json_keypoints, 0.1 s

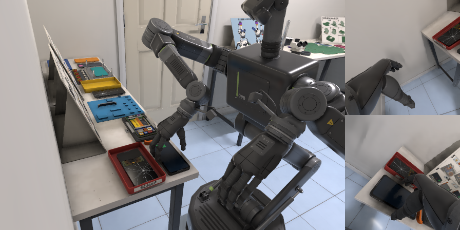R 455 -3 827, 0 0 -100, 100 -5 0, 91, tips 15 -6 124, 24 99 126, 6 100 125, -10 40 66, -22 39 59. L 453 302 939, 0 0 -100, -100 0 0, 96, tips 15 12 123, 21 -106 124, 4 -106 125, -13 -107 122, -28 -104 102. Base. Camera 815 553 1341, -47 -73 -49, -85 52 6
{"right": {"points": [455.4, -3.8, 946.7, 399.9, -0.8, 826.8, 510.5, -5.8, 826.6], "thumb": [15.0, -6.2, 124.5], "index": [23.8, 99.4, 125.6], "middle": [5.8, 99.6, 125.2], "ring": [-10.2, 40.1, 65.6], "little": [-21.8, 39.5, 59.1]}, "left": {"points": [453.4, 302.3, 1058.6, 395.2, 302.2, 938.7, 511.2, 302.2, 938.5], "thumb": [15.0, 12.0, 123.1], "index": [21.1, -105.7, 124.2], "middle": [4.0, -106.2, 125.3], "ring": [-12.6, -106.9, 121.5], "little": [-28.2, -104.4, 102.2]}, "base": [0.0, 0.0, 0.000]}

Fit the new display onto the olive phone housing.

{"right": {"points": [455.2, -4.2, 936.0, 399.8, -1.3, 816.1, 510.0, -6.2, 815.8], "thumb": [15.3, -6.0, 124.4], "index": [23.7, 99.6, 125.7], "middle": [5.9, 100.1, 125.4], "ring": [-10.3, 40.2, 65.8], "little": [-21.2, 39.6, 58.6]}, "left": {"points": [453.5, 302.4, 1058.5, 395.3, 302.4, 938.6, 511.3, 302.4, 938.4]}, "base": [0.0, -0.1, 0.000]}
